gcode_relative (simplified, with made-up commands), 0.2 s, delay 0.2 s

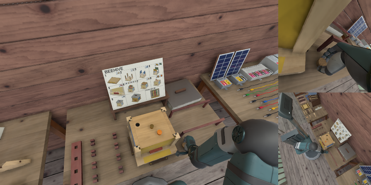R 321 332 29, 0 0 -100, 64 76 0, 27, tips 16 26 124, 22 69 126, 4 66 125. Base. Head 70 53. Camera -34 243 873, 21 57 -80, 94 -35 0

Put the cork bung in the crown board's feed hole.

G91 G1 X0.2 Y0.7 Z10.2 A0.0 B0.0 C0.0 S12.5
